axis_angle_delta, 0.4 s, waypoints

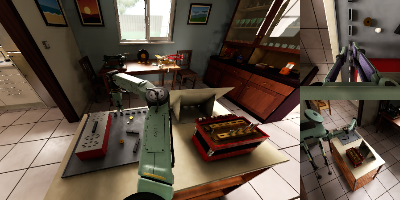R 850 136 88, 0 0 -100, -100 -7 0, 14. Base. Camera 243 -11 571, 81 -11 -58, -13 -99 0

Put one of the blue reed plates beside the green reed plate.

position: 0.1 0.0 -4.0
base: 0.0 0.0 0.0
